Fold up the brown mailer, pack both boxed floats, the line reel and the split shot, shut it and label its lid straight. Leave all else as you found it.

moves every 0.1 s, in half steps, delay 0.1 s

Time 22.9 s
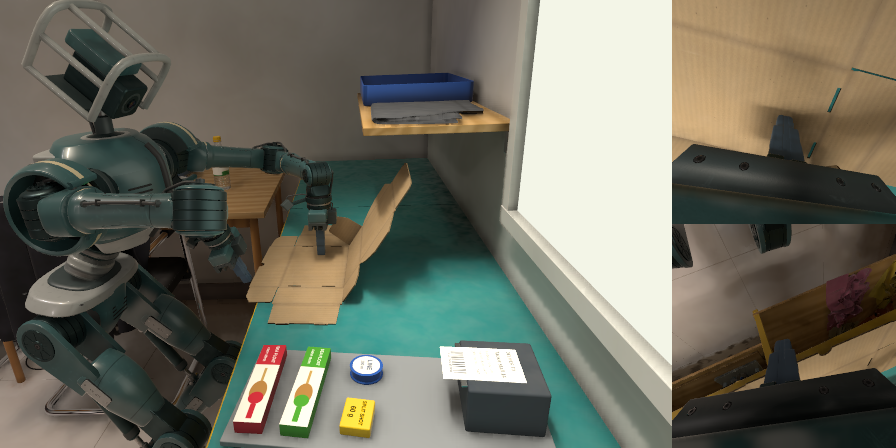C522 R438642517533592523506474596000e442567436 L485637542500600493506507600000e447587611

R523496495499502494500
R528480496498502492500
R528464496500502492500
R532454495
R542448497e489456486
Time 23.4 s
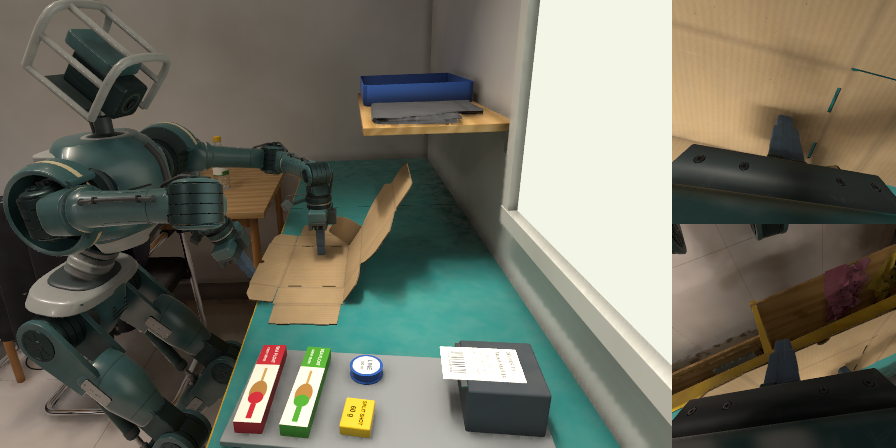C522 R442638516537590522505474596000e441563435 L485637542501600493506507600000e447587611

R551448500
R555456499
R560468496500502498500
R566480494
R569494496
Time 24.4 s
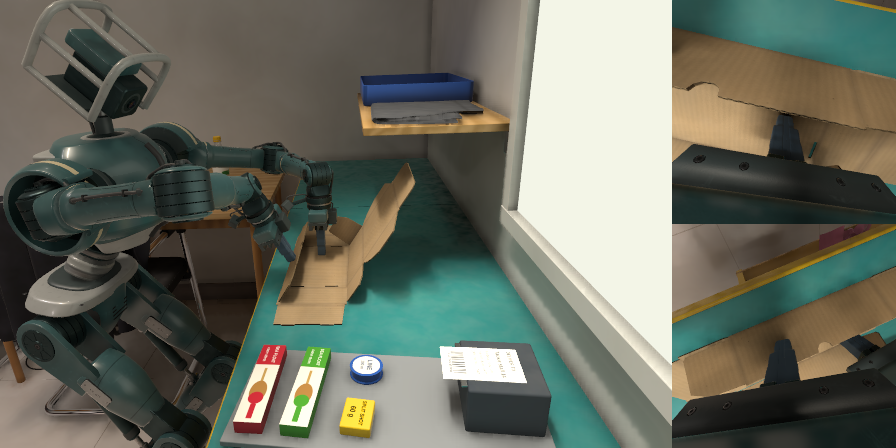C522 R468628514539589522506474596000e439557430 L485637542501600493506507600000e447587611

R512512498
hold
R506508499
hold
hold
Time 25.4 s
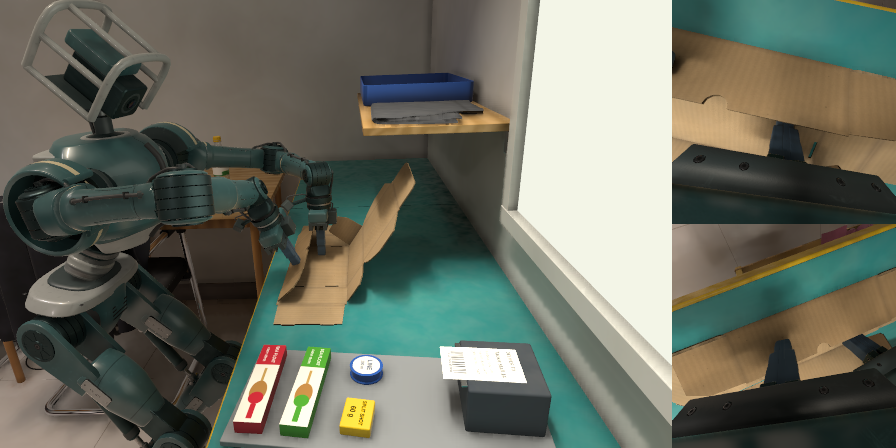C522 R470629514538590523503474596000e439559430 L485637542501600493506507600000e447587611

R494494493
R473486489
R446490479
R428498466
R434510448505498503500
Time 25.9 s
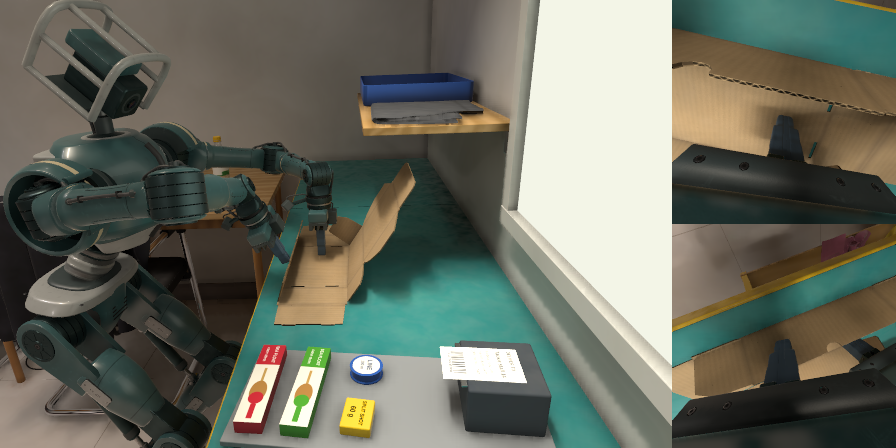C522 R462627511538589523503474596000e437557426 L485637542501600492506507600000e447587611

R451520433510498508500e456512415
R469526421515496513500e435520395
R487522417520494516500e418522391
R511514426519492523500
R534502448513490524500
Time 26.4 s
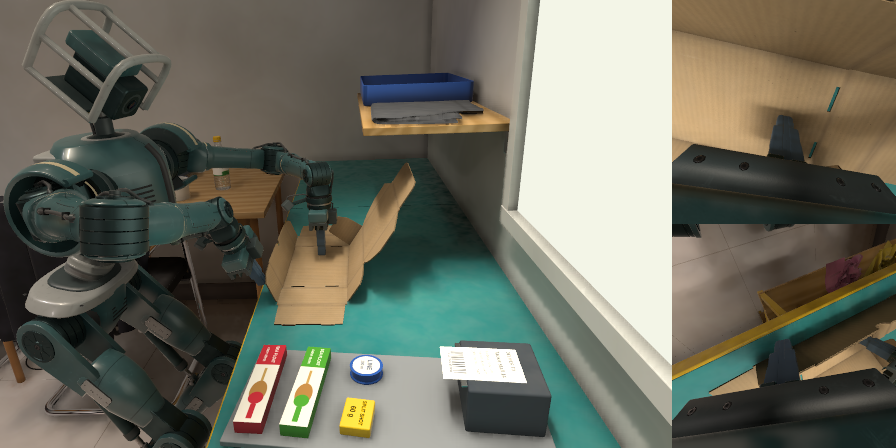C522 R453631491528589536503462592000e423560403 L485637542501600493506507600000e447587611

R559490481505490523500
R573480517496490519500
R566478552492492518500
R544484575491492516500
R511494583490494512500
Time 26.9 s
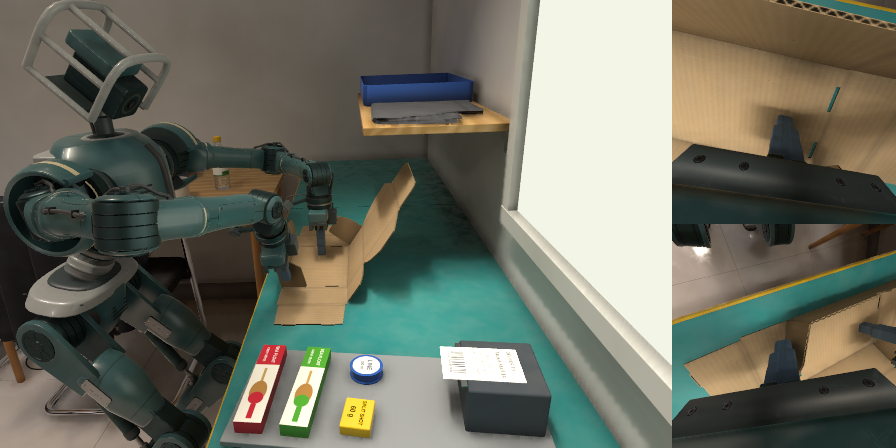C522 R468627493508592538503462592000e426560406 L485637542501600493506507600000e447587611

R484506581490498510500e545486578
R471510565493500506500
R474512540496500501500
R497506507502500498500
R526498476507502494500
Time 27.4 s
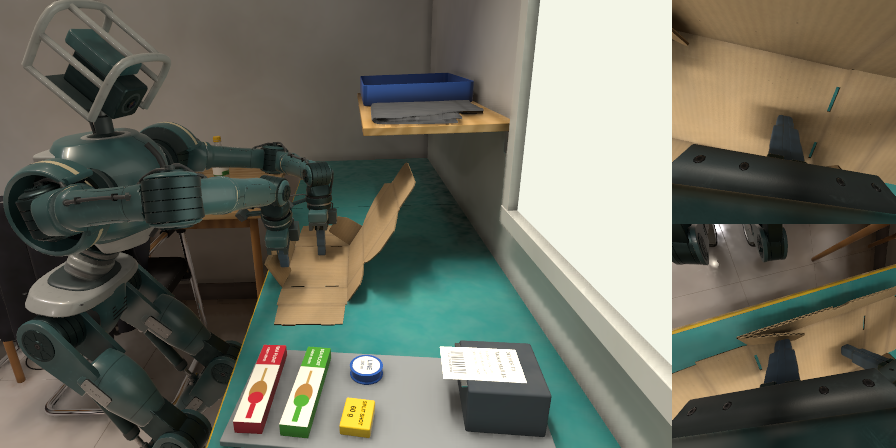C522 R464628510501595532503468595000e436557424 L485637542501600493506507600000e447587611

R551496451512504491500
R562500434518504490500
R562510426525504491500
R557518423527504492500
R557514421525504491500
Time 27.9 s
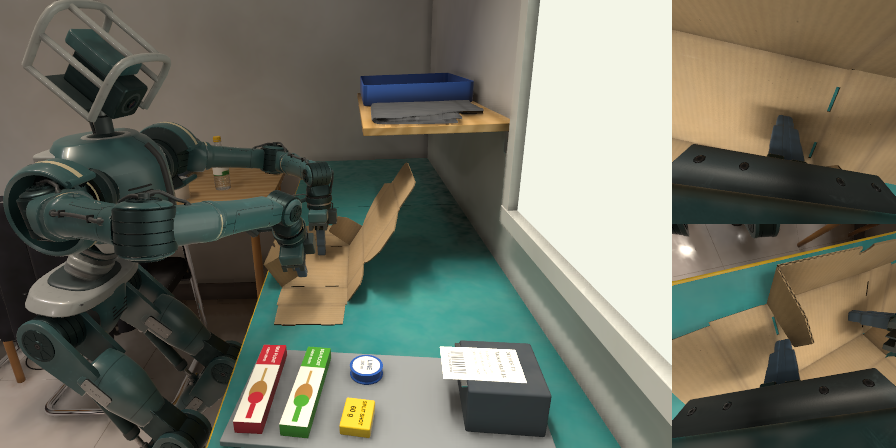C522 R476628496509589545503455589000e430564410 L485637542501600493506507600000e447587611

R559506418522506489500
R559500420522506489500
R561498422520508490500
R573498440520508490500e491528494
R584500462520508490500
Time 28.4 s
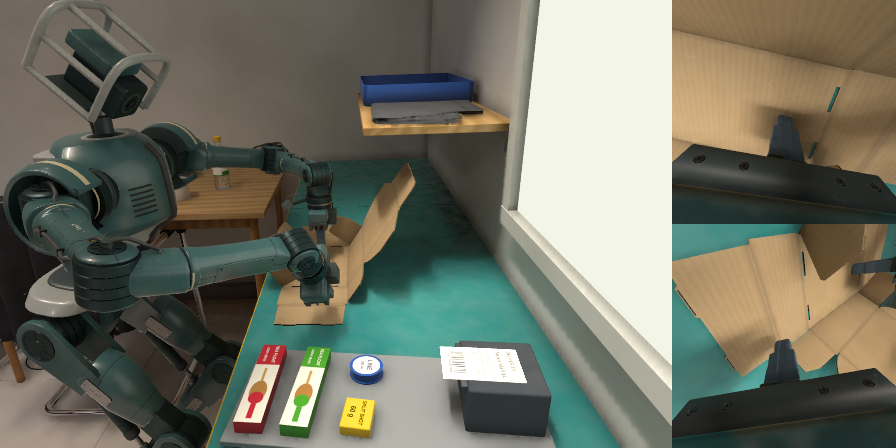C522 R492629474520576562503436577000e419576398 L485637542501600493506507600000e447587611

R590506489519508492500
R586512513515506493500
R562516542514502497500
R532518563511498502500
R497514562508492507500
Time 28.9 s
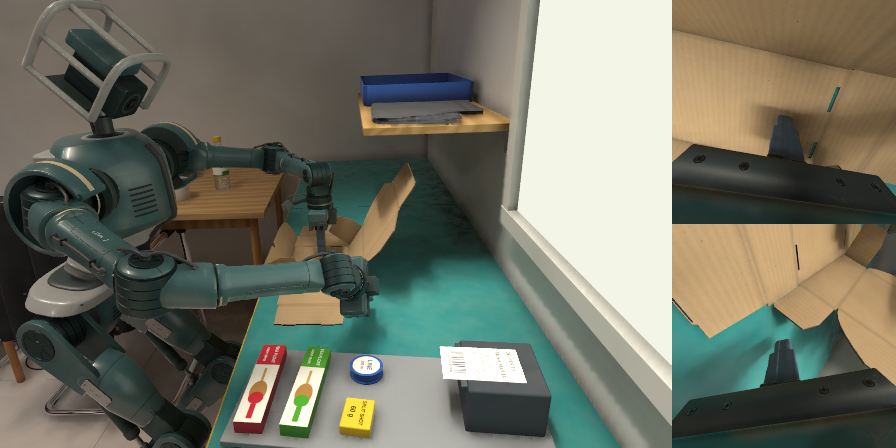C522 R514631475528562573502423564000e427585408 L485637542501600493506507600000e447587611

R469504547504486509500
R441488533493490508500
R420478529482498504500e476448452
R422482549473502499500e485430466
R441488568467504497500e511418504
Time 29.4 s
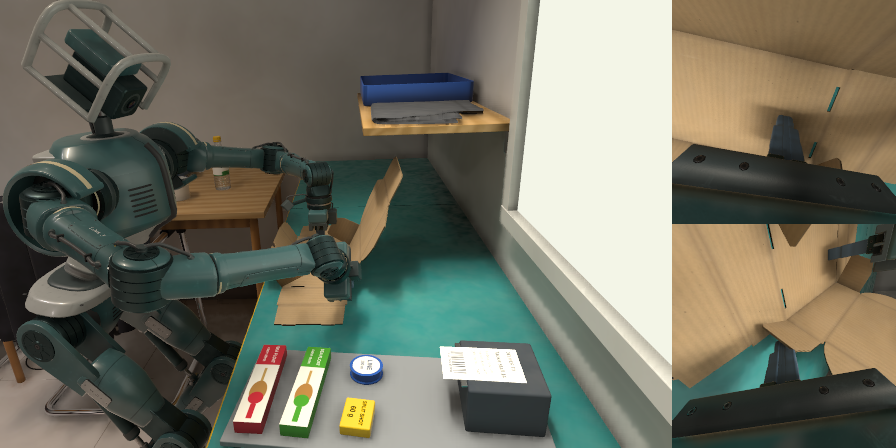C522 R501628485522567571502427569000e426582407 L485637542501600493506507600000e447587611

R463496575465504497500
R490498568464506495500
R513502561464504495500
R529508559465502497500
R535510550471502498500
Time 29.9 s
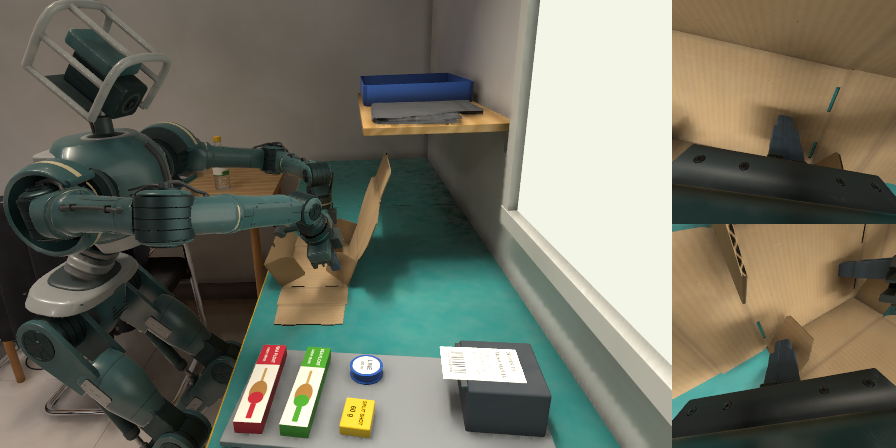C522 R496627503527586544503454589000e434562418 L485637542501600493506507600000e447587611

R532512536479502498500
R520508518489500498500
hold
R504502499500500500500
hold
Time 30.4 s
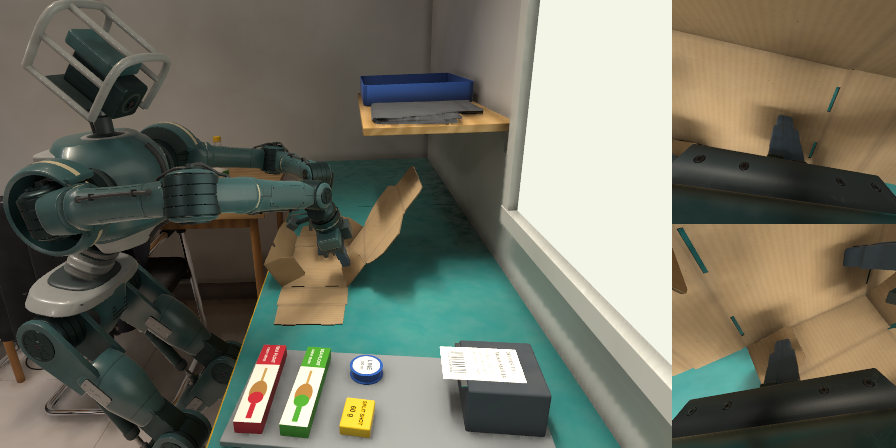C522 R501628509529590532503466594000e440559434 L485637542501600493506507600000e447587611

hold
hold
R469510498490496512500 L491510508495498503500
R436518499481494524500 L490490519486496503500
R431520504475492528500 L485472544482496500500
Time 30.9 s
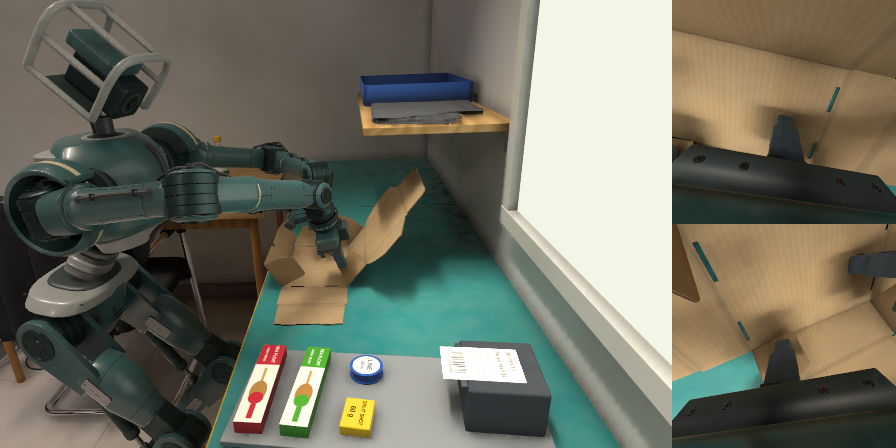C522 R499629509525592530503468595000e440559434 L485637542501600491505509599000e446587612

R441520510475494526500e510490547 L483462565478496494500
R453524512476496523500 L478476580480496492500
R464528514480496521500 L476490589482496492500
R479534508486498513500 L475496593482498493500
R493532504 L474498591483498495500
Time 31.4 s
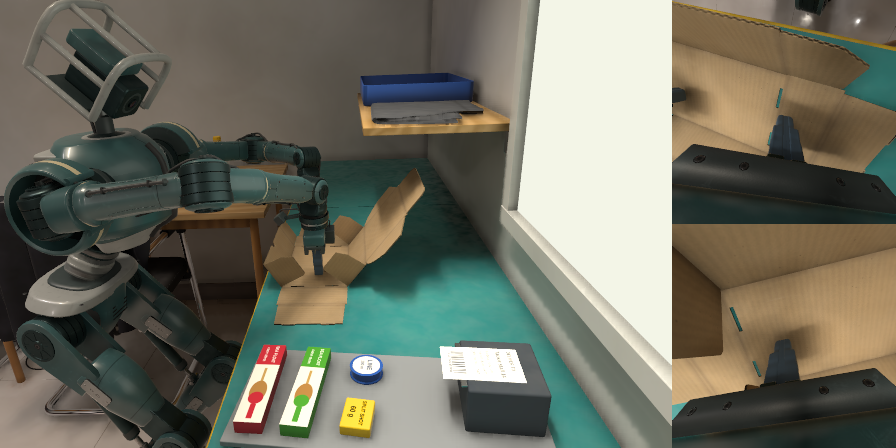C522 R483636511501600508503492600000e443558445 L478631563507596472502528596000e427583632

R500518500 L472498590483498497500
R500518500 L467498587483500497500
L445500560484500499500
L422504529485498499500
L418508497487498499500
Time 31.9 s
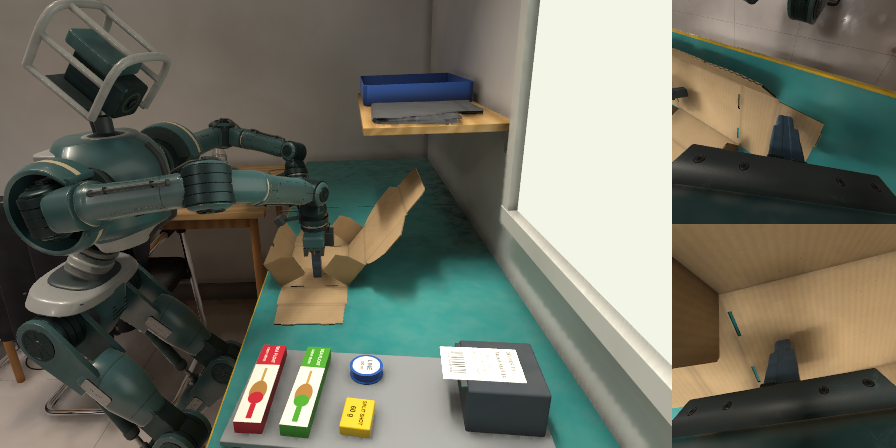C522 R483637511501600507503493600000e443560447 L466630583510590457502543590000e400572644

L431512472489498498500e442474506
L455518450493498497500
L479518441497498496500
L516506448503498495500
L551488463511498496500
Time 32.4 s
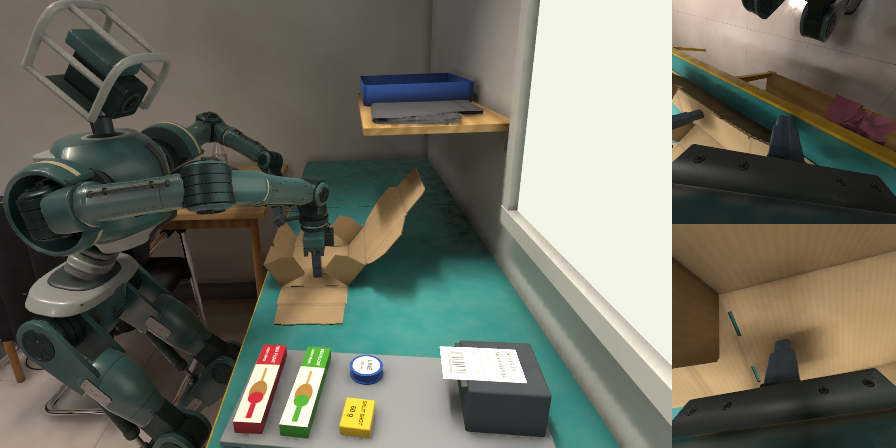C522 R483637511501600507503493600000e443560447 L453633574514586452502549587000e389566646

L574478472513502503500
L580476463511506512500
L567482439512508518500
L544486417512508518500
L510494412511506514500
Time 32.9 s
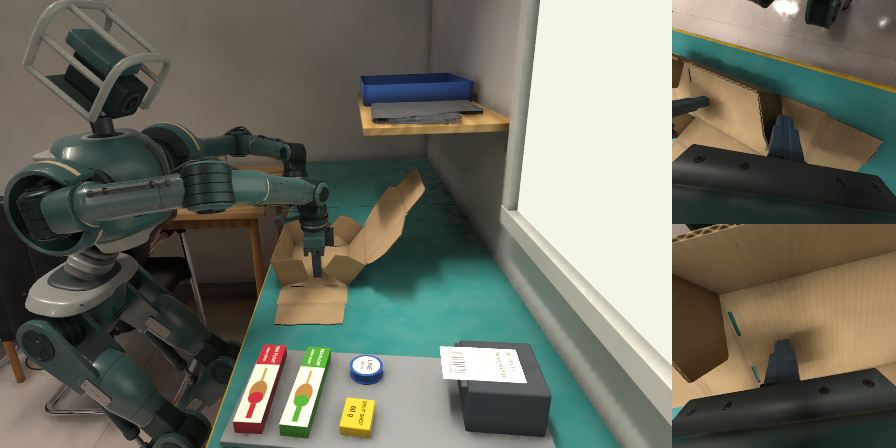C522 R483637511501600507503493600000e443560447 L470627564508592460502539592000e414578640

L482504416510504510500e573520450
L468512435509502504500e546508466
L467514458
L480510482502500502500
hold
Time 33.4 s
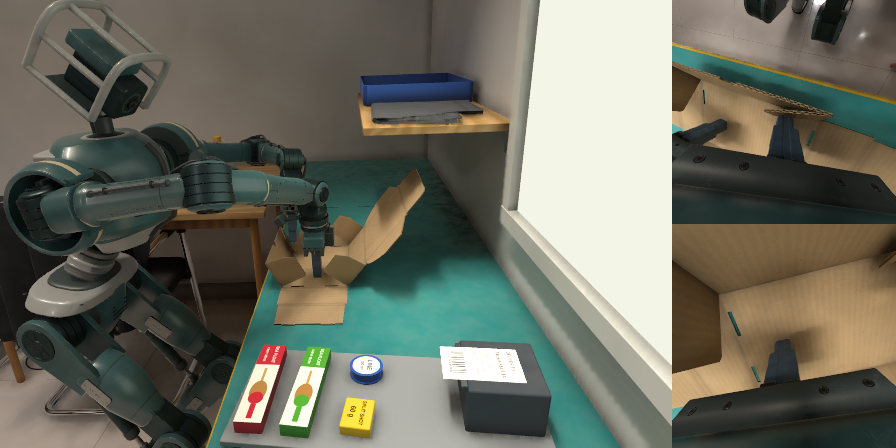C522 R483637511501600507503493600000e443560447 L465628544500595469502531595000e432584628

L500502500
hold
L502500502
L513484503502500498500
L528466506505500497500
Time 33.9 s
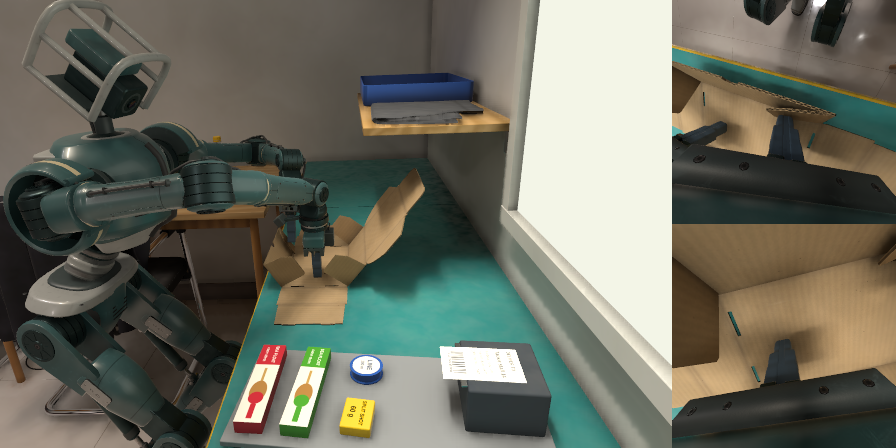C522 R483637511501600507503493600000e443560447 L465628544499595469502531595000e432584628

L543444509509498494500
L553430518511498494500
L554434534513498493500
L550448553513498493500
L541470577511500496500
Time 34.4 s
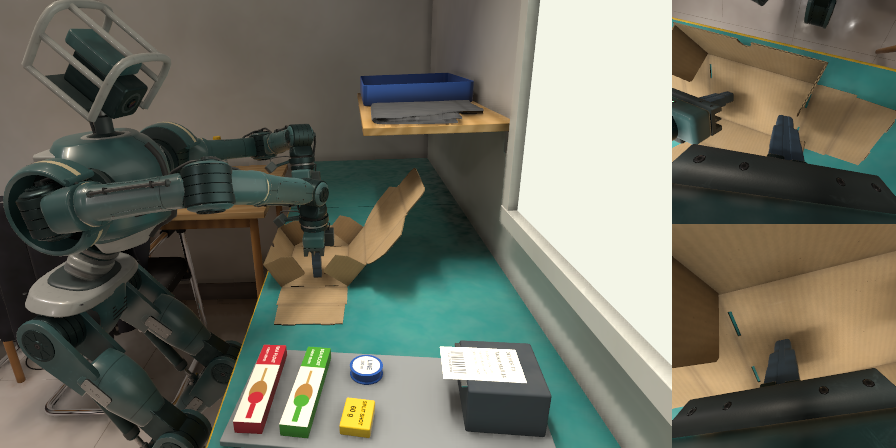C522 R483637511501600507503493600000e443560447 L477612550505597478502522598000e437579624

L529494592508500498500
L525508599508500500500
L520516598511500502500
L516524597511500504500
L514534595513500505500
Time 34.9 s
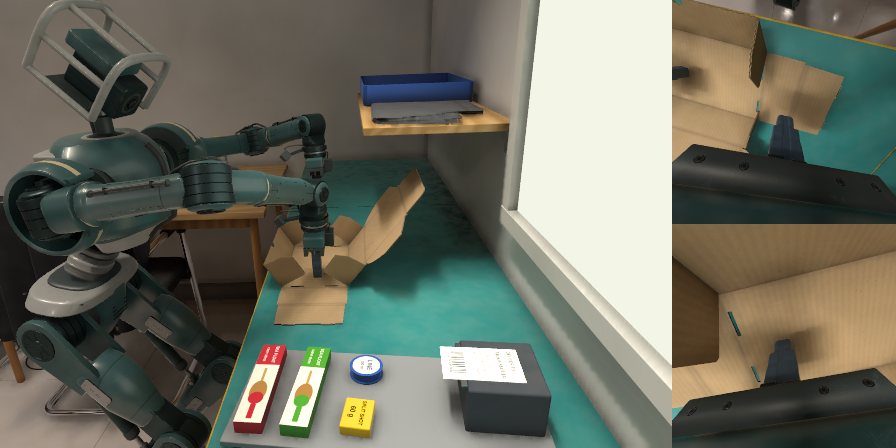C522 R483637511501600507503493600000e443560447 L484611575506599487503513599000e429576631

L511540594516500507500
L509546592516500507500
L507560572511500504500e478502513
L506576548507500503500e484502510
L503570524504500501500e491512504
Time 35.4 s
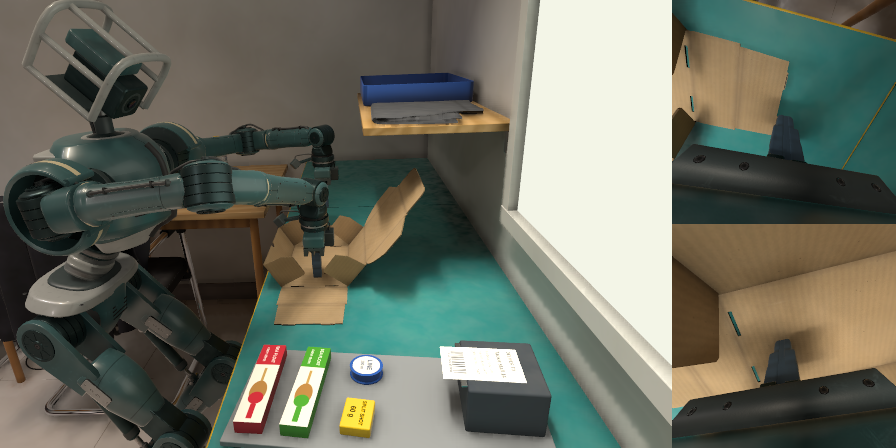C522 R483637511501600507503493600000e443560447 L486625598501600498502502600000e422577636

L502554508e496514501
L502530500e500502500
Le500500500
hold
hold
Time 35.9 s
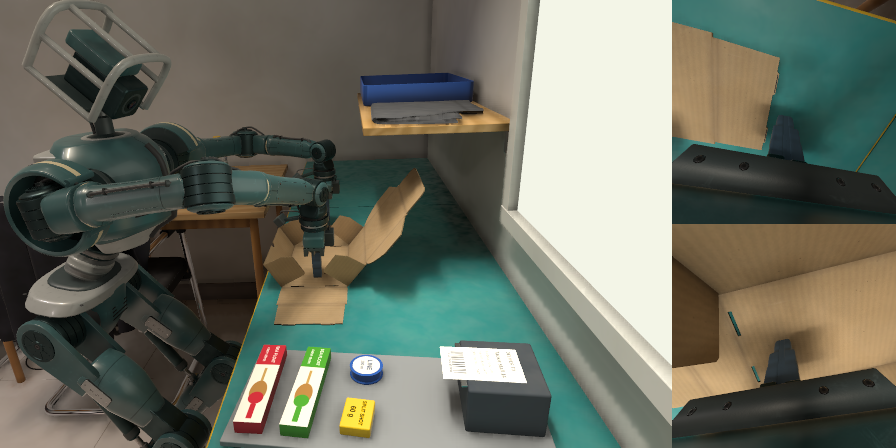C522 R483637511501600507503493600000e443560447 L486634600500600500502500600000e421579637

L499518496
L496530491
L496524482
L501506475498500500500
L502496479486500503500
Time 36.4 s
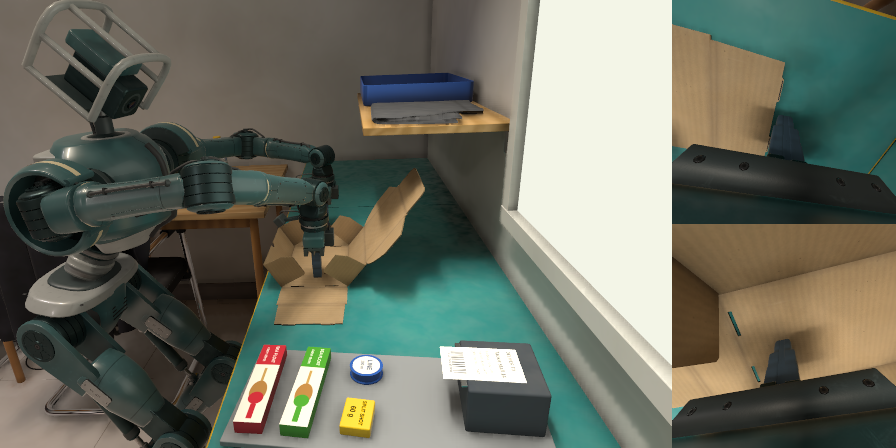C522 R483637511501600507503493600000e443560447 L486638598501600500502500600000e421580636

L502488489474500501500
L501480487465500501500
L501476485462500502500
L500474482459500500500
L502474479459500500500
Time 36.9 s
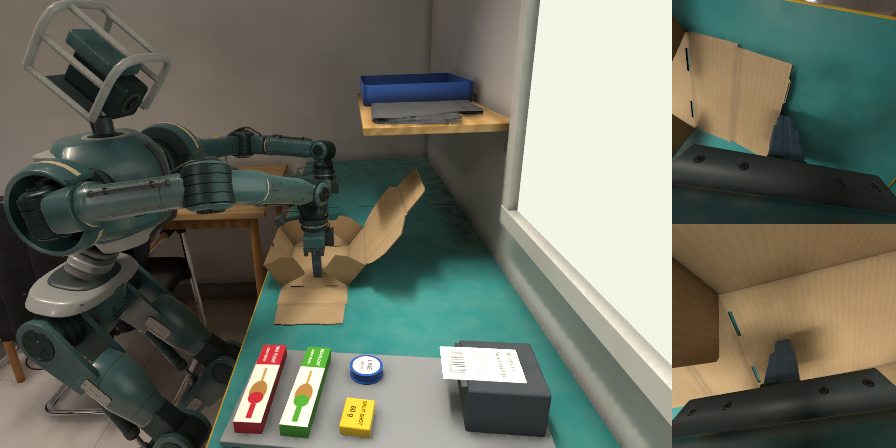C522 R483637511501600507503493600000e443560447 L485634596499598478502522598000e418579638

L501474475464502501500
L502478469465502501510
L501498455465500501508
L499518447468498503520
L499524445472500502500
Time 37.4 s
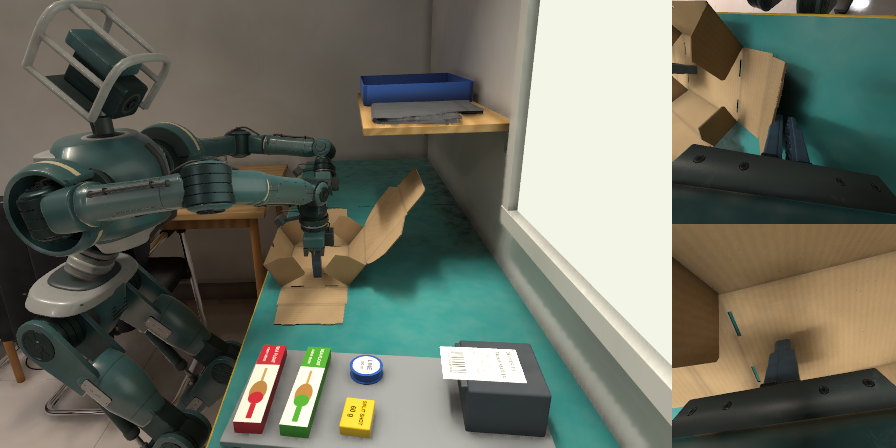C522 R483637511501600507503493600000e443560447 L485629588499583445502555583005e415579639

L499520447474500501527
L499506445478502501500
L500486463485500499524
L501474467492500500500
L501474465496500501512
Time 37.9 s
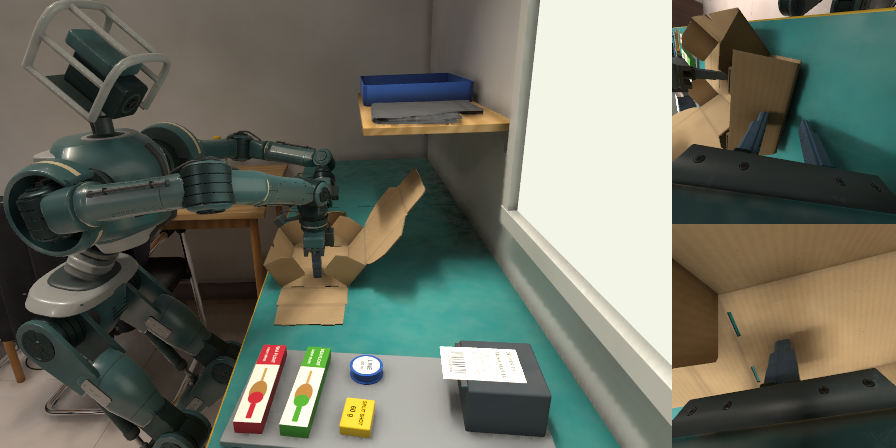C522 R483637511501600507503493600000e443560447 L485629576499571430502570571048e415582639

L499476457
L500478453e517496492
L500480449e517496492
L499484447502500500500e520500490
L499490447511500502500
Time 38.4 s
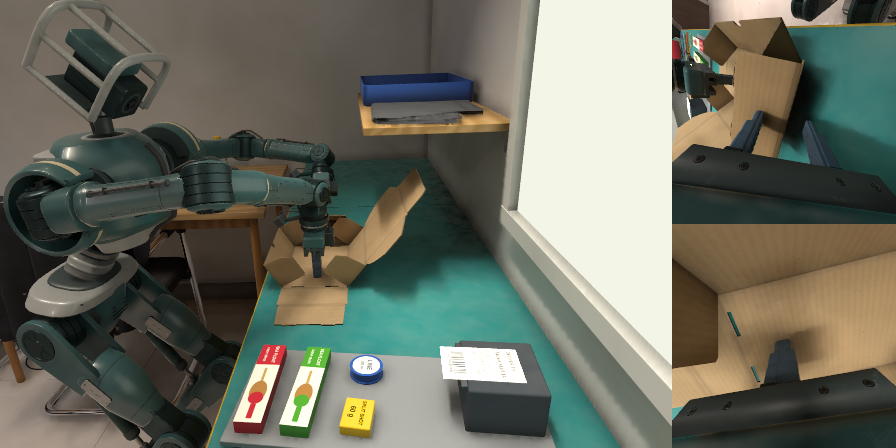C522 R483637511501600507503493600000e443560447 L485622564499571429502571571055e418581637

L500496449520502500497
L500500451526502499500
R498516502500500502510 L501502455529500500500
R498500500500508502508 L501502473518500500500
R498478492500516502515
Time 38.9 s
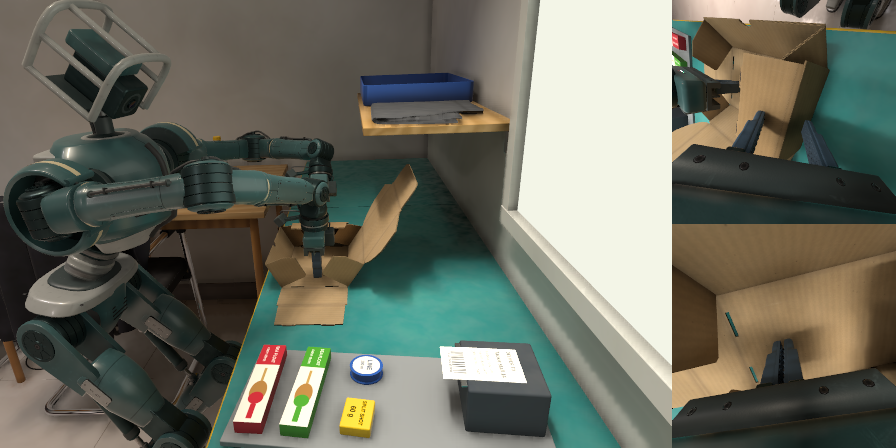C522 R483637512500600507503493600007e443560448 L484620551498583444502556583052e428581631

R502444489502526500500
R504416489500534500524
R501412487498538500500e484442491
R500418488498538500516e482444492
R500442488500538500500
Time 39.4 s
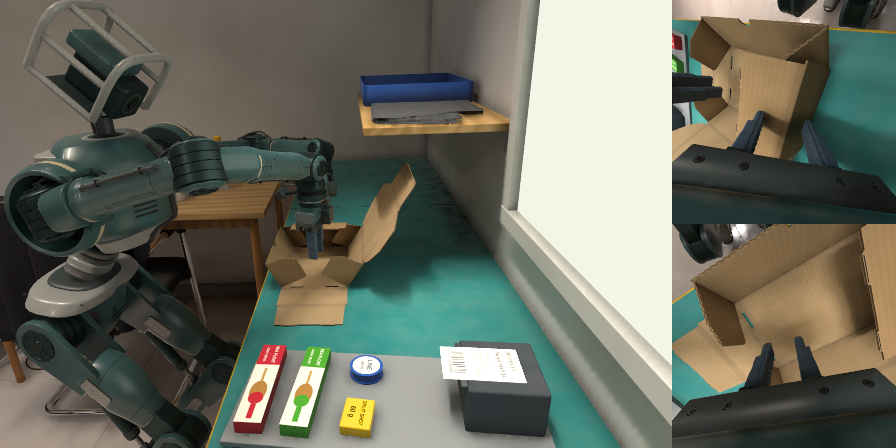C522 R483620509502600506532494595034e441550445 L484621551498584445502555584053e429581631

R501468487500536502510 L502502500
R501488487498536502500
R501496485498538500510
R501500485498538500500
R501500487500538502510
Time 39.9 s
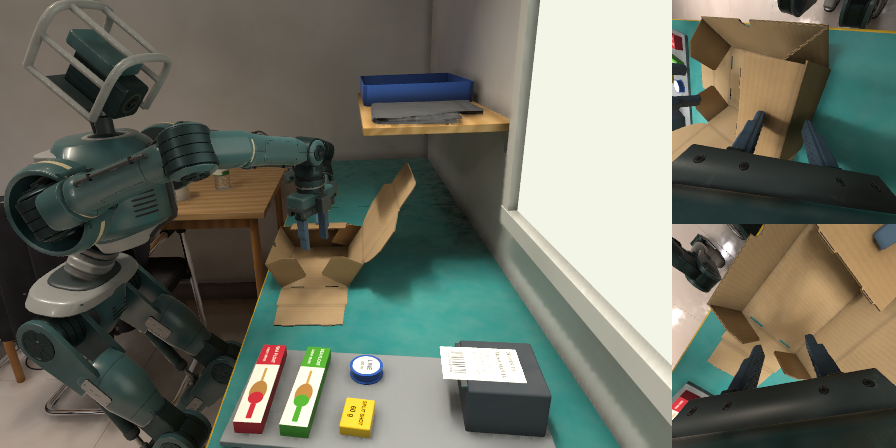C522 R483613505502600504563495578059e438543443 L484620551498584445502555584052e429581631

R502500489500536502500
R500500488498536500510
R500502488498538500500
R501502487498538502510e494488499
R501502485498536502500e494486501
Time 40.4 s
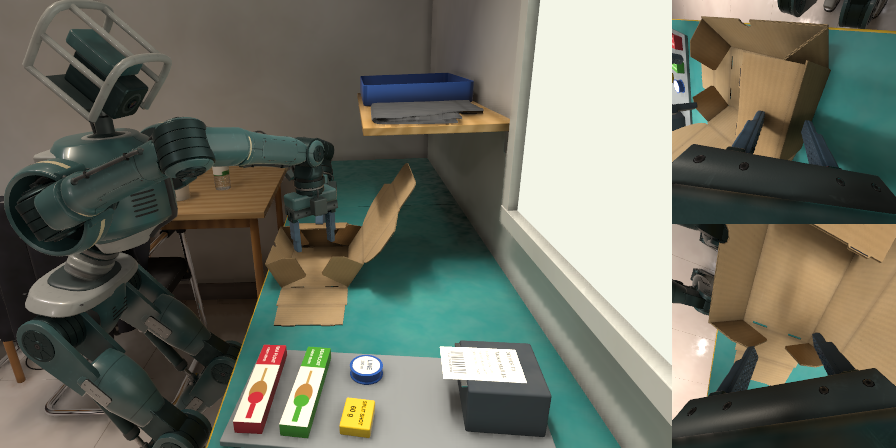C522 R483613502503600503584496554077e437541442 L484620551498584445502555584053e429581631

R501500487498536500510
R500500488500536500500
R500500488500536500510
R501500487498536502500
R501502487498536502505
